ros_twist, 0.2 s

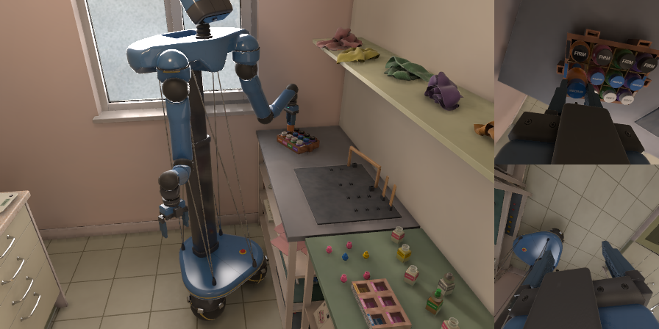R 336 -470 992, 5 -5 -100, 0 -100 5, 94. L 6 698 994, 1 0 -100, 97 -24 0, 35. Base. Camera 1359 -1067 1947, -61 61 -50, 71 70 -2

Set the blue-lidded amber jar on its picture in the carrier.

right_twist: {linear: {x: 0.000, y: 0.000, z: 0.000}, angular: {x: 0.00, y: 0.00, z: 0.00}}
right_gripper: {position: 0.094}
left_twist: {linear: {x: 0.004, y: 0.001, z: -0.066}, angular: {x: -0.04, y: 0.05, z: 0.00}}
left_gripper: {position: 0.000}
cmd_vel: {linear: {x: 0.000, y: 0.000}, angular: {z: 0.00}}
